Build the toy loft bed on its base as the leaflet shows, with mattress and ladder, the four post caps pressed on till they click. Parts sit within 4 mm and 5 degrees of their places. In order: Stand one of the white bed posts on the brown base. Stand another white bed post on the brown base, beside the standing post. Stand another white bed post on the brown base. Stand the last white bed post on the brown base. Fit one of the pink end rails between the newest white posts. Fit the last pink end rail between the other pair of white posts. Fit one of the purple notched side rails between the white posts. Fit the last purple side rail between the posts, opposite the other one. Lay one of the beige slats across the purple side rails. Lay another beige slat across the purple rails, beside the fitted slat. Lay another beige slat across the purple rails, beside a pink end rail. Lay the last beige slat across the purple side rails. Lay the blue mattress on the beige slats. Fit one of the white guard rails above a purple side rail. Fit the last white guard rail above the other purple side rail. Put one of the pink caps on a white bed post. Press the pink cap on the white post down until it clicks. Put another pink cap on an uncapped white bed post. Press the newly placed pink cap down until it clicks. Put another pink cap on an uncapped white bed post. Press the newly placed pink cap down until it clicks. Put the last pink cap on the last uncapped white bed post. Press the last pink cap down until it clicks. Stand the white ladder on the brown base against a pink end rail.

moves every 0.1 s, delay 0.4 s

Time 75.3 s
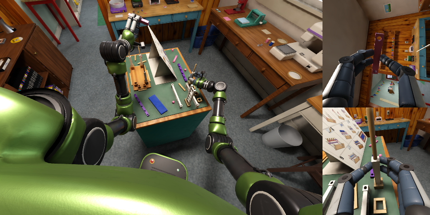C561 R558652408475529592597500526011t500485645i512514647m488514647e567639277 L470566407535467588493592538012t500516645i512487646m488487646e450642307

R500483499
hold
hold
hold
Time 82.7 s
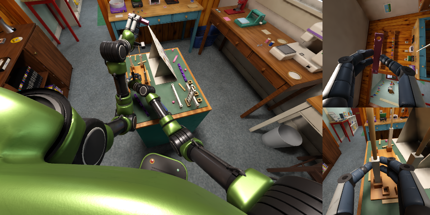C561 R449650401479531593597499523012t500484646i512514647m488514647e523632279 L470566408535467588493592538012t500515645i512487646m488487646e451642308

Rt500498500i500502500
hold
Ri500501500
hold
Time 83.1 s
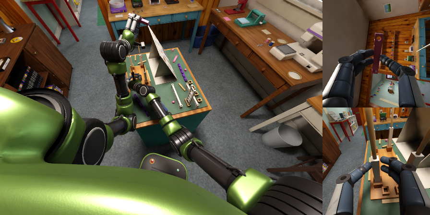C561 R449650401479532592597499523020t500481645i512518647m488518647e523632279 L470566408535467588493592538012t500515645i512487646m488487646e451642307

hold
R503495489 Li500505499m500507497
R505491478t500496500i500504500m500504499
R508489468498499499500t500495500i500505500m500505499
R510490464495499498500
R511495467489498495500m500502500
R512501472484497493500
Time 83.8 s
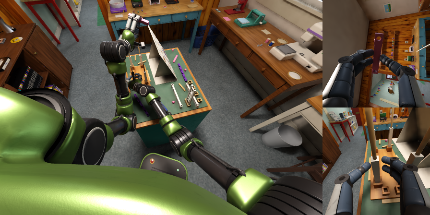C561 R449650400479531592597499523024t500479645i512520647m488520647e524633279 L470566408535467588493592538012t500515645i512487646m488487646e451642307

R513506476477496490500
R515510476472495488500
R515511472466494485500
R516512468462494483500
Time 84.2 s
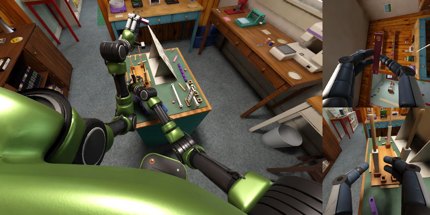C561 R452647389478537590597498524033t500474645i512525647m488525646e527639271 L470565408535467588493592538012t500515645i512487646m488487646e451642308

R514511464459493482500
R512510462459492482500
R509508463461492484500
R507507466465491487500
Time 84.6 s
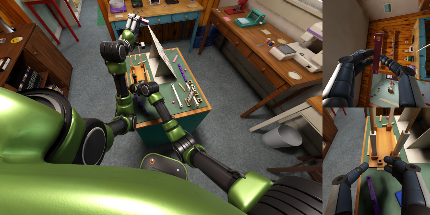C561 R456651381480564574595494531034t500474645i512525647m488525646e527638274 L470566408535467588493592538012t500515645i512487646m488487646e451642308

R505507470470492490500
R503509475475493493500
R502513481482495495500
R501516487488496497500
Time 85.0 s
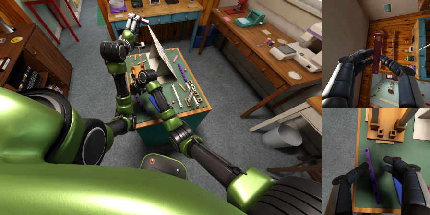C561 R460656368491593536590492543034t500474645i512525647m488525646e522629284 L470566408535467588493592538012t500515645i512487646m488487646e451642308

R501512492
R501506496497499500500
hold
hold
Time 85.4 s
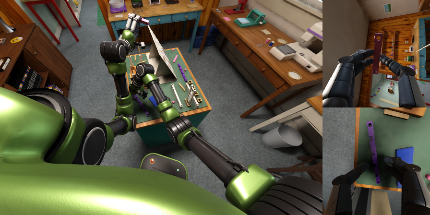C561 R461659358499600506586498551034t500474645i512525647m488525646e519621290 L470566408535467588493592538012t500515645i512487646m488487646e451642307

R500499499
hold
hold
hold
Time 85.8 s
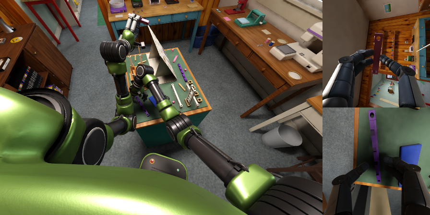C561 R462663357500600500585500553034t500474645i512525647m488525646e519620291 L470566407535467588493592538012t500515645i512487646m488487646e451642307

R500508499t500504500i500496500m500496500
R500517500t500502500i500498500m500498500
R501525499501499499500t500506499i500495499m500496499 Li500506497
R501526499t500501500i500499500m500499500
R501524499t500504499i500497499m500497499
R501521499t500500501i500499501m500499501
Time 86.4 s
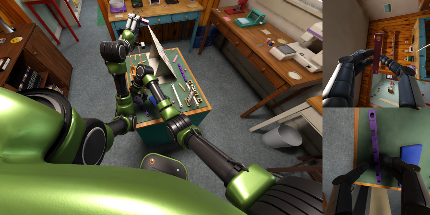C561 R461664357500600500585500553030t500476645i512523647m488523646e519619292 L470566408535467588493592538012t500515645i512487646m488487646e451642307

R501513499t500502500i500498500m500499500
R501506499t500499501i500500501m500500501
Rt500499500
hold
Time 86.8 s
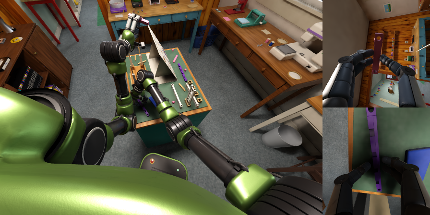C561 R461673357501600500584499554024t500479645i512521646m488521646e519620291 L470566408535467588493592538012t500515645i512487646m488487646e451642307

hold
hold
hold
R500500499i500500499
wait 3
Rt500504501i500496501m500494500
hold
Rt500505500i500496500m500494500
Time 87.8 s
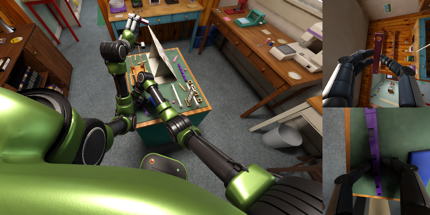C561 R461675357501600500584499554024t500479645i512520646m488521647e519620291 L470566408535467588493592538012t500515645i512487646m488487646e451642308

Rt500506500i500494500m500494500
Rt500506500i500494500m500494500
Rt500501500i500495500m500499500
Rt500504498i500498499m500497498
Rt500508497i500496498m500494498
